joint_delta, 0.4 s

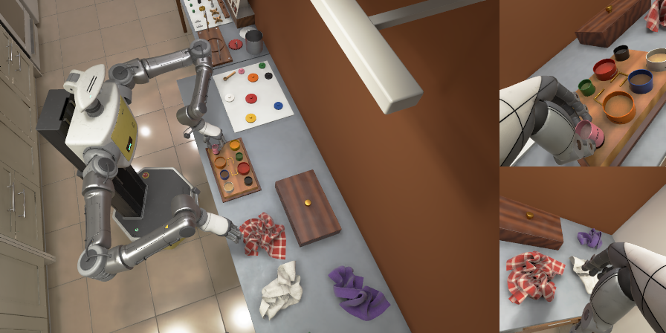R joints 47 93 -25 101 -102 78 -141, 577 -458 1116, 0 0 -100, 97 -26 0, 104, tips 9 -10 133, 25 112 135, 7 113 135, -11 113 131. L joints 77 45 -72 125 -132 84 -82, 499 24 924, -1 -14 -99, -100 4 0, 24, tips 15 -29 134, 26 -68 135, 7 -69 135, -11 -46 60. Torso joints 691. Base. Camera 723 -833 2366, -3 46 -89, 100 1 -3

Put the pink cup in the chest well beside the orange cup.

L500494492491496500491485t501484496i499507498m499509497r500500500 B500500500
